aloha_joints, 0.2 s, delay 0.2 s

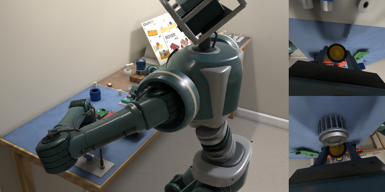R joints 28 51 -45 118 -94 63 134, 367 -97 39, 1 71 -71, -100 0 -1, 56. L joints 69 61 -87 122 -97 53 141, 388 137 51, 11 -49 -86, 98 -7 17, 56. Torso joints 362. Base. Camera -287 881 745, 46 -75 -47, -85 -52 0
[1.202, 1.067, -1.516, 2.123, -1.691, 0.931, 2.458, 0.51, 0.483, 0.889, -0.778, 2.058, -1.645, 1.103, 2.336, 0.51, 0.362, 0.000, 0.000, 0.000]

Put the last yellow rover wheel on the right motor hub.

[1.094, 1.036, -1.506, 2.073, -1.522, 0.802, 2.424, 0.43, 0.483, 0.889, -0.778, 2.059, -1.645, 1.102, 2.337, 0.43, 0.362, 0.000, 0.000, 0.000]
